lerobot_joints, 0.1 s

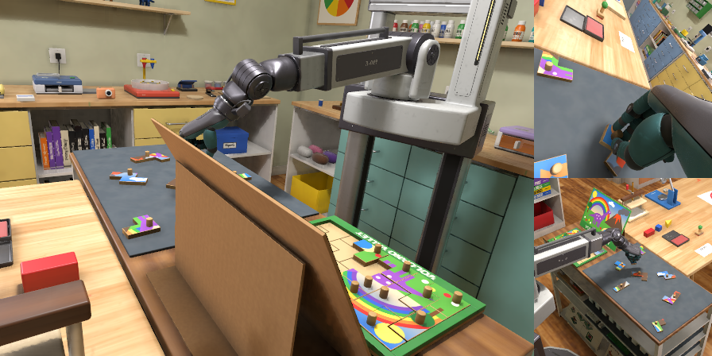R joints 14 81 59 -24 -51 44, 653 -203 81, 1 1 -100, 67 -74 0, 3, tips 15 39 121, 24 61 122, 6 53 122, -8 30 72, -17 31 64. Torso joints 645. Base. Camera 1194 398 360, -76 -56 -34, -62 78 9
{"j1.pos": 14.4, "j2.pos": 80.9, "j3.pos": 58.7, "j4.pos": -24.5, "j5.pos": -50.9, "j6.pos": 44.0, "grip.pos": 3, "thumb_x.pos": 14.8, "thumb_y.pos": 39.5, "thumb_z.pos": 121.5, "index_x.pos": 23.8, "index_y.pos": 61.3, "index_z.pos": 122.3, "middle_x.pos": 6.3, "middle_y.pos": 53.4, "middle_z.pos": 122.5, "ring_x.pos": -8.3, "ring_y.pos": 29.7, "ring_z.pos": 72.3, "little_x.pos": -17.1, "little_y.pos": 30.6, "little_z.pos": 64.3, "t1.pos": 645.3, "forward.pos": 0.0, "left.pos": 0.0, "turn_left.pos": 0.0}

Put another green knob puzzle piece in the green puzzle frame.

{"j1.pos": 7.6, "j2.pos": 80.8, "j3.pos": 47.9, "j4.pos": -31.0, "j5.pos": -59.0, "j6.pos": 60.2, "grip.pos": 0, "thumb_x.pos": 15.0, "thumb_y.pos": 42.0, "thumb_z.pos": 120.6, "index_x.pos": 23.4, "index_y.pos": 58.9, "index_z.pos": 121.7, "middle_x.pos": 6.3, "middle_y.pos": 52.9, "middle_z.pos": 122.3, "ring_x.pos": -8.5, "ring_y.pos": 29.9, "ring_z.pos": 71.5, "little_x.pos": -16.6, "little_y.pos": 30.9, "little_z.pos": 65.4, "t1.pos": 645.3, "forward.pos": 0.2, "left.pos": -0.1, "turn_left.pos": 0.0}
